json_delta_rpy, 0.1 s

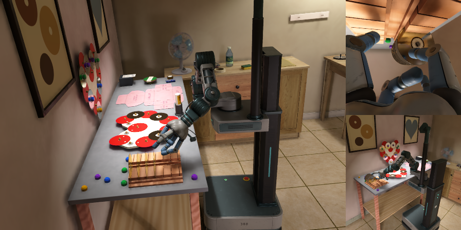R 432 512 112, 74 35 -57, 11 78 62, 130, tips 0 -75 158, 29 0 158, 0 75 157, 24 0 98. Base. Camera 240 1659 793, 9 -91 -41, -99 -6 -9

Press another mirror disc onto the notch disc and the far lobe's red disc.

{"arm": {"position": {"x": 3.8, "y": 11.9, "z": -11.2}, "rotation": {"roll": -2.8, "pitch": -2.0, "yaw": 2.0}}}
